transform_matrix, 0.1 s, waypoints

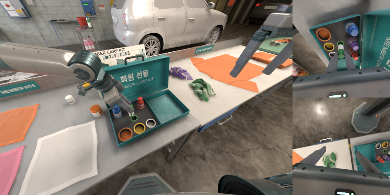R 410 -441 1161, 0 0 -100, 0 100 0, 128. L 448 32 975, 10 -38 -92, 97 24 0, 27. Base. Head -7 45. Camera 135 -12 1350, 70 -8 -71, -12 -99 0
right matrix: -1.000 0.000 -0.002 0.410 0.000 1.000 0.002 -0.441 0.002 0.002 -1.000 1.161; gripper: 0.128
left matrix: -0.223 0.970 0.097 0.448 0.892 0.243 -0.381 0.032 -0.394 0.001 -0.919 0.975; gripper: 0.027
base: 0.000 0.000 0.000
head: -0.120 0.781

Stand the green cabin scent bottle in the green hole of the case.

right matrix: -1.000 0.000 -0.001 0.410 0.000 1.000 0.001 -0.440 0.001 0.001 -1.000 1.161
left matrix: -0.217 0.971 0.097 0.451 0.891 0.237 -0.386 0.023 -0.398 0.002 -0.917 0.967; gripper: 0.024
head: -0.123 0.783
